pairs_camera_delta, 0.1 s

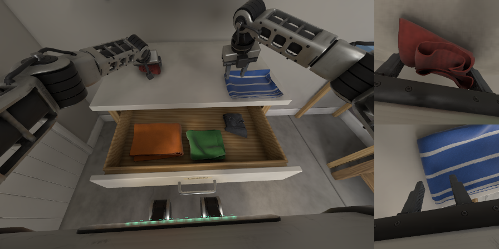R 193 -202 539, 15 39 91, 99 -10 -12, 48. L -188 -302 669, -7 -17 98, -99 8 -5, 97. Base. Head -3 54. Camera 1186, 0 -58 -81

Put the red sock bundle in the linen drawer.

L: position x=+0 y=+0 z=+0 grip=-2 | base forward=+0 left=+0 turn_left=+0.0 | head pan=-0.1 tilt=+0.0
